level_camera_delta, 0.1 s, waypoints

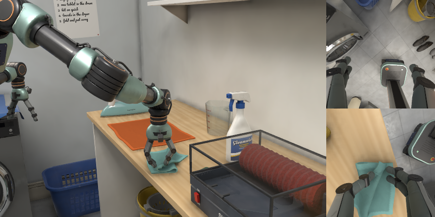R -28 514 1155, -1 100 0, -99 -1 -13, 26, tips 0 -22 146, 12 21 147, -12 21 147. L -696 464 1613, 0 100 0, 94 0 -34, 126, tips 0 75 145, 12 -74 147, -12 -74 147. Camera 1352, -1 26 96, 100 3 0

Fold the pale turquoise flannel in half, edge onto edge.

R497487500500500500501t500500500i500500500m500500500 L500499500500500500500
